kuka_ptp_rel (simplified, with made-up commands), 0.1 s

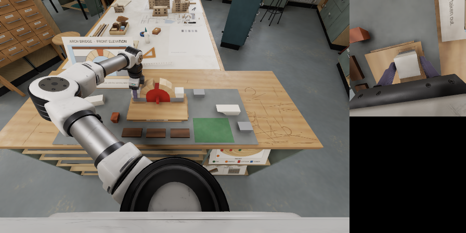R joints -57 101 108 82 85 79 -114, 799 221 88, 0 17 -98, 100 0 0, 64. Torso joints 634. Base. Head 0 55. Camera 242 0 634, 57 0 -82, 0 -100 0

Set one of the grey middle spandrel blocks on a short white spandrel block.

PTP_REL {A1 -0.09, A2 0.77, A3 -0.57, A4 0.27, A5 -0.61, A6 0.63, A7 -0.02}
